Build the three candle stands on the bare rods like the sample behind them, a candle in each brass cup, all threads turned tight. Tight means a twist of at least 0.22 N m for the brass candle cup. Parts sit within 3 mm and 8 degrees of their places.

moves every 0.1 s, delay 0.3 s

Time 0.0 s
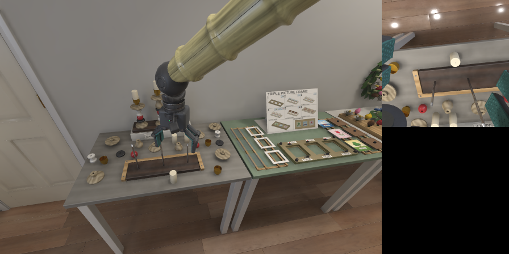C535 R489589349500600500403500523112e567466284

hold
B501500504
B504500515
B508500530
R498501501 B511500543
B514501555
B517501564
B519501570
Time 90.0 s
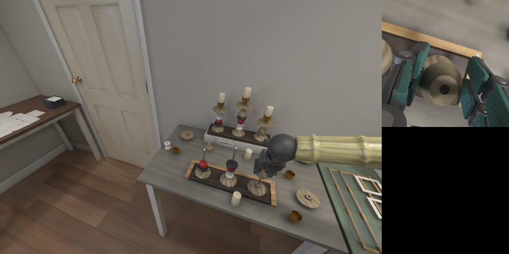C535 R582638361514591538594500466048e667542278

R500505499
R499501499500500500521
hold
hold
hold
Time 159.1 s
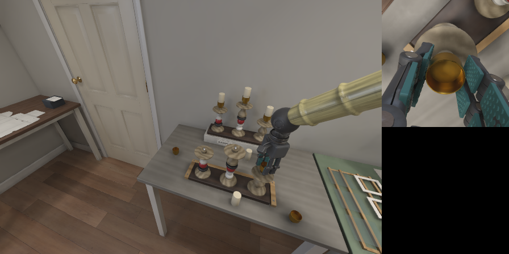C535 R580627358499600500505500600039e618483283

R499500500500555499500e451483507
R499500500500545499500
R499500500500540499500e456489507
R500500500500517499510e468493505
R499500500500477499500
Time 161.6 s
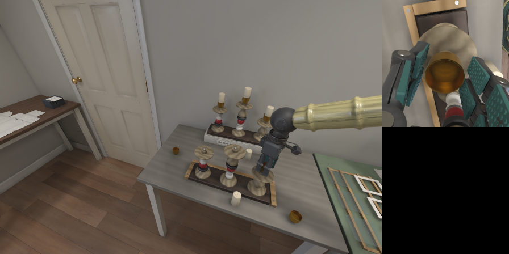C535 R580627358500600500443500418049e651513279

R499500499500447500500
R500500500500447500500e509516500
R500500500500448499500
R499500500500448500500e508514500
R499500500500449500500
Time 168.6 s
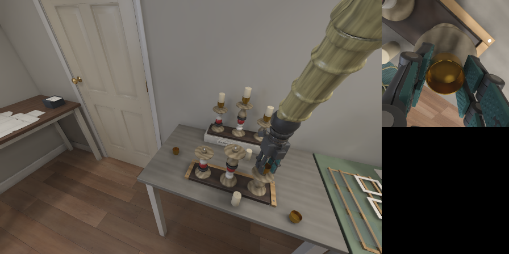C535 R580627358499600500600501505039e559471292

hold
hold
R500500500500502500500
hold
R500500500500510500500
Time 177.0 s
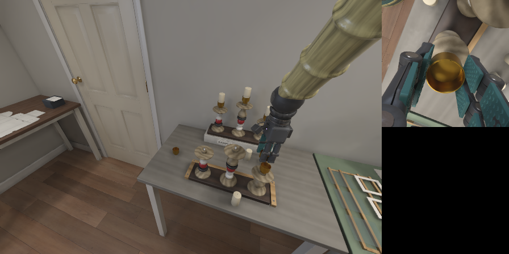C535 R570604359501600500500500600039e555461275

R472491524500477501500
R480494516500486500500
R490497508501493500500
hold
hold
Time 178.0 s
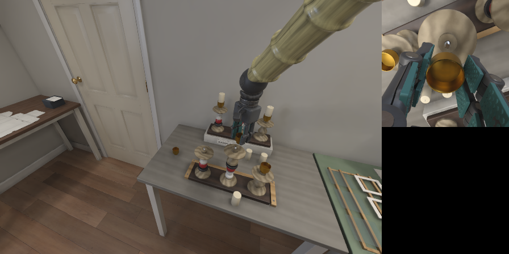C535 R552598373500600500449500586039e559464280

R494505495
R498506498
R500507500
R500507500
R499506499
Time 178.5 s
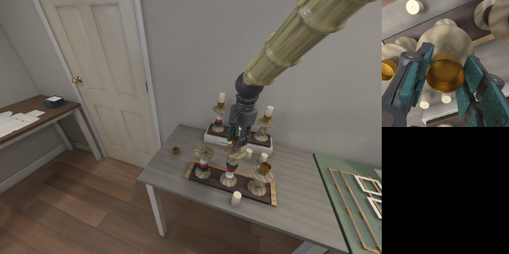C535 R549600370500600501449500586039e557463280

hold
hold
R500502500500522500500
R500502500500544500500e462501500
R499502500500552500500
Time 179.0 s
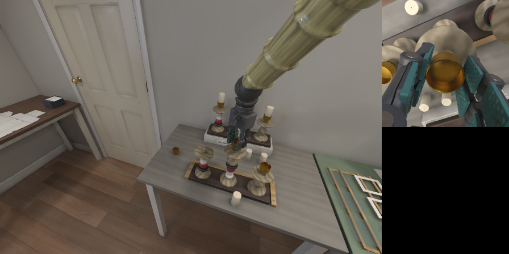C535 R549603370500600501450500586039e557464281

R500502500500552500500e454505500
R500501500500551500500e467505500
R500501500500548499500e488502500
R500501500500547499500e497501500
R500501500500546500500e496501500
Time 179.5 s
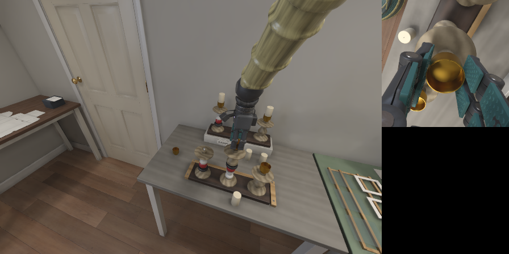C535 R549603370499600500526500597039e540465281

R499501500500546500500e497500500
R499501500500547500500e500500500
R499501500500537500510e507499500
R499501500500498500500e527496501
R500501500500460500500e548494502
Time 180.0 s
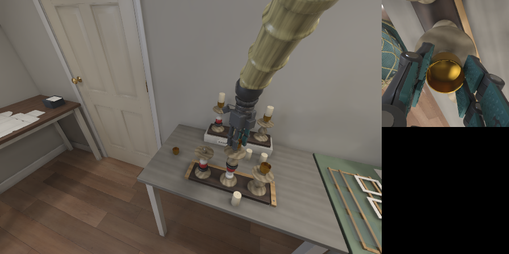C535 R549603370500600500594500534039e536466281

R502500500500443500500
R501500499500440500500e557500502
R499499500500441500500
R499499500500441500500e557507504
R500500500500440500500
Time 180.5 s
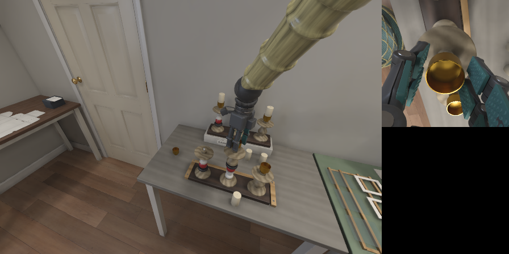C535 R549604370500600500557500582049e559465282

R500500500499440500500e557515506
R499500500499441500500
R499500500500440500500
R500500500500440500500e552524508
R500500500499440500500
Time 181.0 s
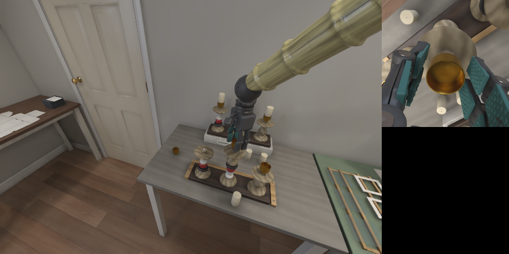C535 R549603370500600500461500592049e583469284

R500500500499441500500e546528509
R499500500500441500500
R499500500500440500500e538530508
R499500500499441500500
R500501500499442500500e530529508
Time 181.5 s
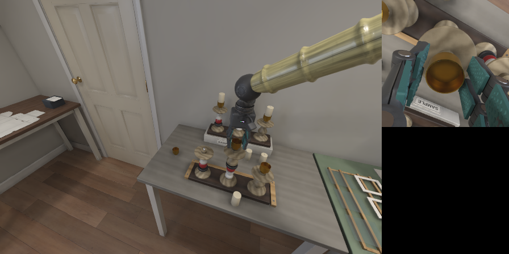C535 R549603370500600500400500505049e609482288

R499500500500442500500
R499500499500444500500e525527507
R499500500500445500500
R500501500500445500500e519526507
R500500500500446500500
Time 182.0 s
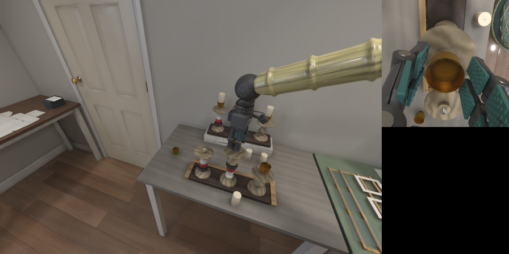C535 R549603370500600500459500409049e629500294

R500500499500446500500e515524506
R499500500500445500500
R499501500500446500500e512522506
R500500500499445500500
R500500500500446500500e510520505
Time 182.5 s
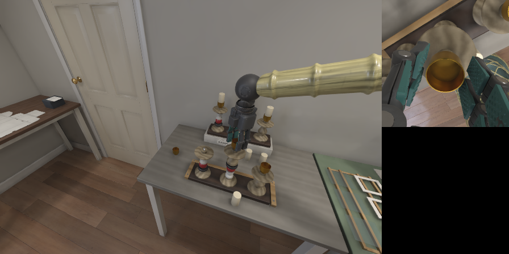C535 R549603370500600500557500418049e638512297

R499500500500447500500
R500500500500448499500e508519505
R499500500500448500500
R500501500500448500500e507518504
R500500500500461500500
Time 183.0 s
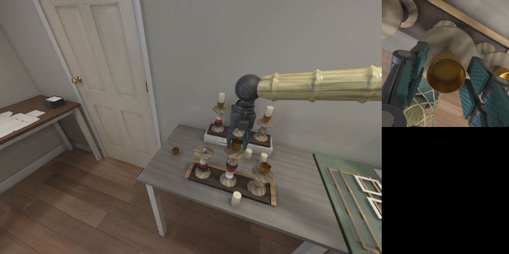C535 R549603370500600500600500503049e643523299

R499500500500482500500
hold
hold
R500499500500504500460
R500499500500522500460
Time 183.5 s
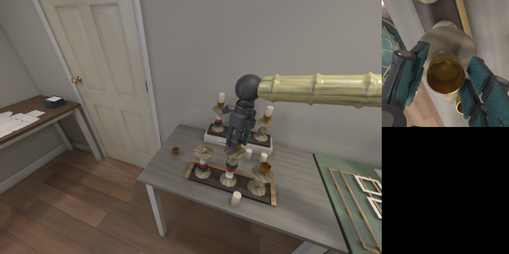C535 R549604370500600500583500555049e645528300

R500500500500541500460e496488497
R499500499500551500490
R499500499500552500490e493484496
R499500499500553500490
R499500499500553500500e492483496
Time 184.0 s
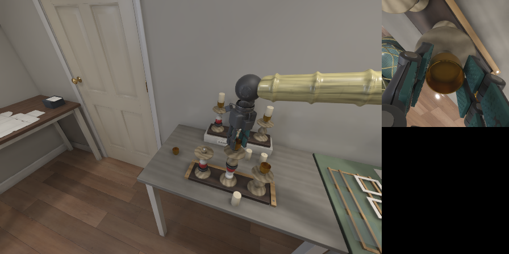C535 R549604370500600500600500507040e643523299

R498500499500554500500
R498500499500555500500e490481496
R498500499500555500500
R498500500500554501500e487479494
R498500500500554500500e486479494
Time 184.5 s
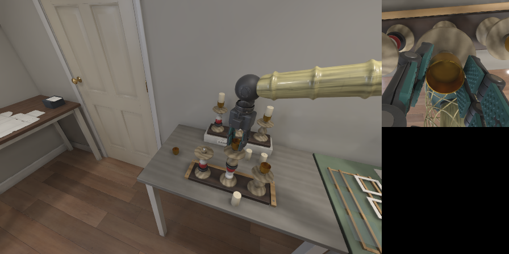C535 R549604370500600500560500420040e638513297

R498500500500555500500
R498500500500555500500e482475494
R498500500500555500500
R498500500500556500500e477474493
R498500500500557500500
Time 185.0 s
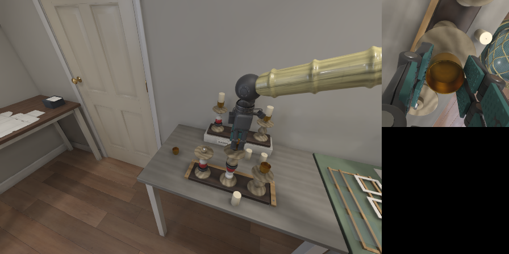C535 R549603370500600500472500404040e632504295

R498500500500557500500e472473493
R498500500500557500500
R499500500500559500500e464471493
R499501500500560500500
R499501500500560500500e456473493
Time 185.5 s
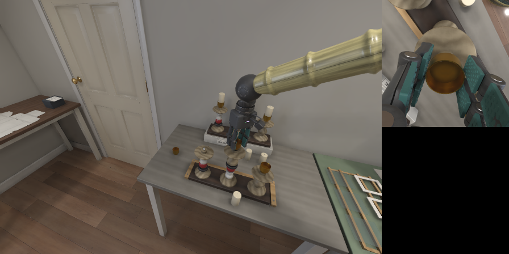C535 R549604370499600500401499487040e616487290

R499501500500552499500
R499500500500537499500e470486496
R499500500500525500500
R500500500500520500500
R500500500500519500500
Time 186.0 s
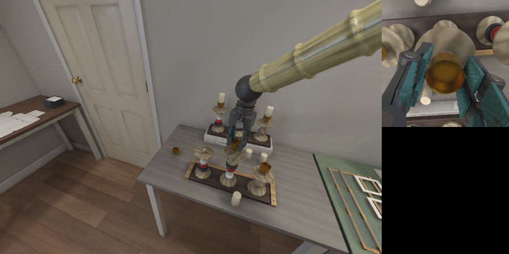C535 R549604370500600501433499575040e596474286

R499501500500519500500
R500501500500527500500
R500501500500543500500e461488497
R500501500500555499500
R500501500500559499500e444489496
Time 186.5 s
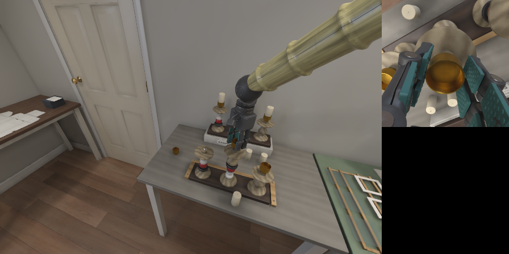C535 R549604370499600500463499593040e588471285

R500501500500559499500
R500501499500560500500e442495497
R500501499500560499500e442499498
R500501499499560499500
R500501499499538499510
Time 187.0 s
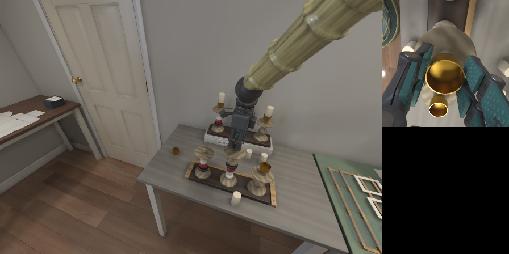C535 R549604370499600501561500579040e563465282

R499501499500491499509
R500501499500454499500e542498502
R502500500499441500500
R501500500499440500500
R499499501500440500500e557506504
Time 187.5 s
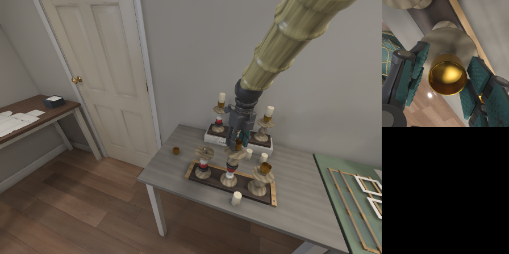C535 R549604370500600500584499554049e551464281

R498499500500440500500
R501500500500440500500e557513506
R501501500499440500500
R499500500500440500500e555520507
R499499500500440500500
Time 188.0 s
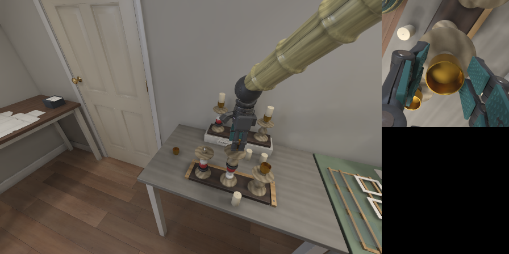C535 R549604370500600500487500599049e580468284

R500500499499440500500e550526508
R500500500499441500500
R499500501500441500500e542529508
R499500500500441500500
R500500499500442500500e535530508
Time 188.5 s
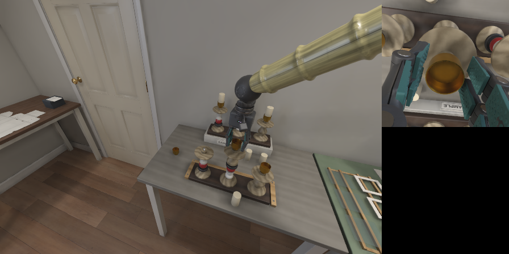C535 R549604370500600500409500541049e603478288

R500500500500443500500
R499500500499443500500e528528508
R499500499499443500500
R499501500500444500500e523527507
R500501500500446500500
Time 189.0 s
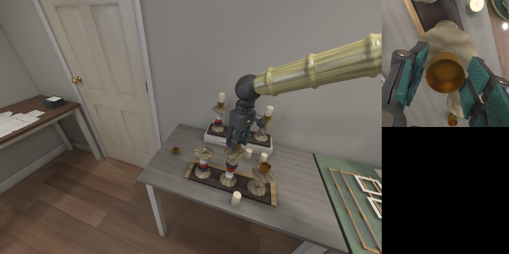C535 R549604370500600500421500438049e622493291

R500500500500446500500e518525506
R499499500500446500500
R499500499500445500500e514523506
R499500499500446500500
R500501500500446500500e512522506
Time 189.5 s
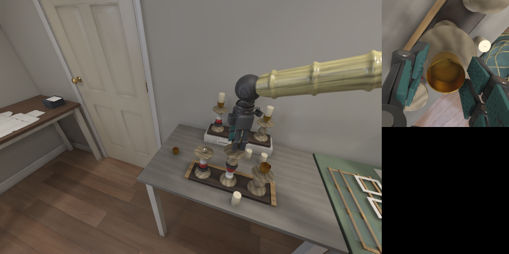C535 R549604370500600500524500403049e636509296

R500500500500446500500
R500500500500446500500e509520505
R499500500500447500500
R499500500500447500500e507518505
R500500500500448499500
